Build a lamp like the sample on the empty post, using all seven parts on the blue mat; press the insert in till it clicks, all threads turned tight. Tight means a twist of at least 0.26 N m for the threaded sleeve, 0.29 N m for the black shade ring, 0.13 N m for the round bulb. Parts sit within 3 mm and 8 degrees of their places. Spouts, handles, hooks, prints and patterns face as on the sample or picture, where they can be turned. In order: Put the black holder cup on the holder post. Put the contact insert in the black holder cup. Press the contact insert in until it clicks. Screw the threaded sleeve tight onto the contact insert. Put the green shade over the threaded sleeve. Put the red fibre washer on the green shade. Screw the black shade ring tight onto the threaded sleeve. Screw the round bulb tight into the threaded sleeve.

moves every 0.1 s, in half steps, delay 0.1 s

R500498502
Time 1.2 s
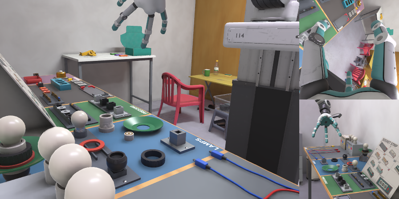C515 R493484460465560572581480556158t500410647i585472647m553573647r447573647l415472647e578372444

R501500492496504501500t500504500i496501500m498497500r502497500l504501500
R498502478492508501500t500507500i493502500m496494500r504494500l507502500
R496504454484516501500t500510500i491503500m494492500r506492500l509503500
R494506428474524500500t500510500i490503500m494492500r506492500l510503500
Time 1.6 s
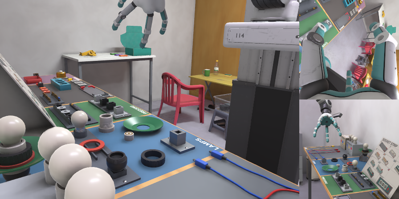C515 R493485455469564570584484552150t500417647i579474647m549567647r451567647l421474647e577373443

R492510408466530502500t500509500i490503500m494491500r506491500l510503500
R491512402464534502500t500506500i490504500m494491500r506491500l510504500
R491510402464536502500t500505500i490504500m494491500r506491500l510504500
R491510402462538502500t500505500i490504500m493491500r507491500l510504500
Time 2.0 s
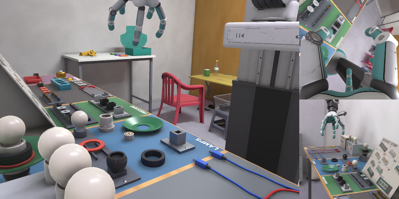C515 R492488434484580558595496532126t500427647i567479647m541556647r459556647l433479647e572376438

R491512402460540503500t500506500i490503500m493491500r507491500l510503500
R492512404460542503500t500507500i489503500m493491500r507491500l511503500
R492512404460544503500t500508500i489503500m493491500r507491500l511503500
R492512404460546501500t500509500i489503500m494491500r507491500l511503500
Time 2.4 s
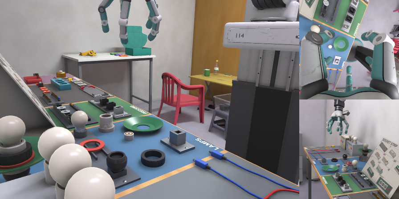C515 R490491409498594533600503498100t500436647i553483647m532545647r468545647l447483647e566379434

R492514404458546501500t500509500i496502500m497496500r503496500l504502500
R492514404458550501500t500509500i495502500m497496500r503496500l505502500
R494516408455552499500t500509500
R495516412455554499500t500505500
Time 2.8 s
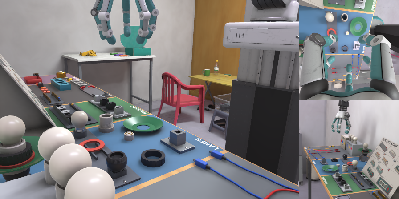C515 R488495389504600506594499466087t500446647i548485647m529540647r471540647l452485647e562381431

R494516420457556497500t500505500
R495516426457556495500t500506499i491503498m494492498r505492498l509503498
R495518436457556495500t500502500i500500499m500500499r500500499l500500499
R497518448459556495500i501499500m501501500r499501500l499499500
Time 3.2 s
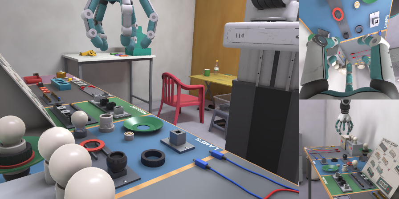C515 R487498372503597474573480434075t500452647i542486646m526536646r474536646l458486646e560383431

R498514464466546494500t500499500
R499510484477532496500
R501506496487518498500i501500500l499500500
hold
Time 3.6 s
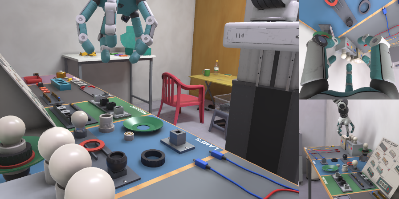C515 R487501366497590458554466423081t500451647i546485647m528539647r471539647l454485647e560382432

hold
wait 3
R503496504498500500500
hold
hold
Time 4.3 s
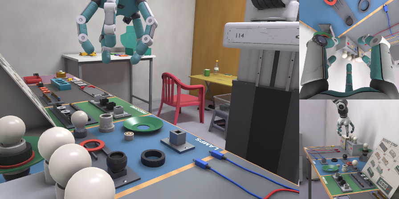C515 R487501366497590457553465423081t500451647i546485647m529539647r471539647l454485647e560382432

hold
R500500502
R500506502e498508498
R500518502e498520500
R500530502e500534500
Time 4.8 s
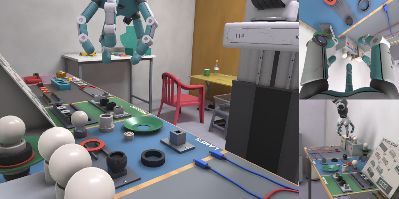C515 R487502366497590457553465423081t500451647i546485647m529539647r471539647l454485647e560384432

R500540502e498542498
R502550502e495546497
R502550502e495546497
R503544504e498544498
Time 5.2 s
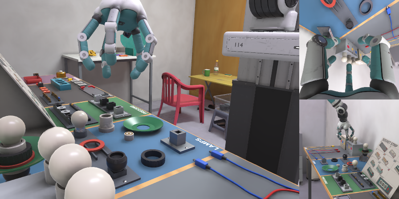C515 R487512366497590457553465423081t500451647i546485647m529539647r471539647l454485647e559393432

R501538504e500542500
R500538502e500542500
R500540502e498544498
R502542502e498544498
